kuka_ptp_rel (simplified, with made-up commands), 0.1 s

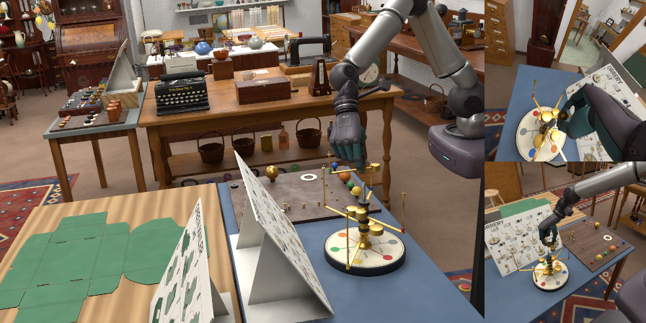R joints 13 30 45 98 19 40 -49, 463 287 247, -21 10 -97, 42 91 0, 7, tips 15 30 124, 16 61 125, 7 45 62, -10 42 56, -22 41 51. Torso joints 668. Base. Camera 773 1422 736, -1 -93 -36, -99 5 -9

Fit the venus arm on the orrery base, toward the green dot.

GRIP(0.0)
